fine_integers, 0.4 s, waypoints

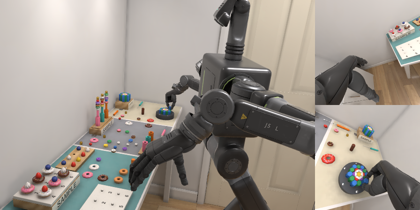R 87 -746 867, 0 3 -100, 68 -74 -2, 4, tips 15 32 124, 16 59 126, 7 45 63, -10 42 56, -22 42 51. L 276 439 1113, 0 0 -100, -100 0 0, 96, tips 15 12 123, 21 -106 124, 4 -106 125, -13 -107 122, -28 -104 102. Base. Camera 353 1010 1503, -10 -94 -33, -99 8 7
8686,-74569,86681,-29020,-11307,-152,441,1520,3244,12450,1564,5887,12568,666,4483,6259,-991,4219,5601,-2166,4163,5116,27579,43865,111286,-22216,22199,13,9600,1503,1198,12309,2110,-10565,12424,402,-10619,12530,-1255,-10691,12154,-2814,-10436,10223,0,0,0

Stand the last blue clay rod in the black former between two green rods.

8699,-74567,86686,-29020,-11305,-150,383,1469,3187,12451,1565,5895,12571,658,4501,6331,-1039,4173,5650,-2098,4077,5182,27580,43853,111291,-22221,22206,7,9600,1501,1195,12310,2112,-10563,12425,402,-10616,12531,-1257,-10692,12153,-2816,-10435,10224,-5,-2,-1
